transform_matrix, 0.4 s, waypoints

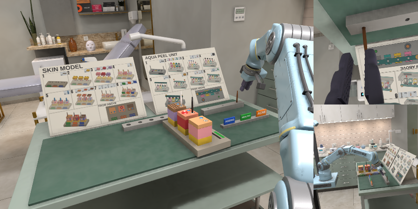R 688 -405 114, 43 0 -90, -2 100 -1, 17. Camera -77 265 409, 89 -30 -34, -34 -94 -7
matrix: -0.905 -0.025 0.426 0.688 -0.026 1.000 0.003 -0.405 -0.426 -0.009 -0.905 0.114; gripper: 0.017

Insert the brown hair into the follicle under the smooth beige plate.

matrix: -0.904 -0.025 0.427 0.728 -0.026 1.000 0.002 -0.403 -0.427 -0.009 -0.904 0.095
